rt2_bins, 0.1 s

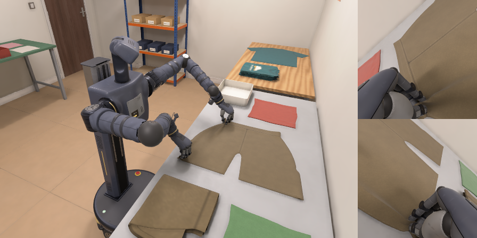R 400 10 17, 2 0 -100, 100 4 2, 0, tips 15 37 125, 23 51 126, 3 50 124, -12 47 122, -28 49 110. L 507 413 18, 4 0 -100, -100 -4 -4, 2, tips 16 -34 125, 22 -51 126, 3 -51 125, -13 -48 122, -28 -49 109. Base. Camera 763 -818 819, -37 76 -54, 89 45 2

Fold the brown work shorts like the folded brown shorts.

0 128 128 133 129 127 128 255 128 128 128 128 128 128 128 128 128 128 128 128 128 128 128 128 128 132 128 129 128 255 128 128 128 128 128 128 128 128 128 128 128 128 128 128 128 128 128 128
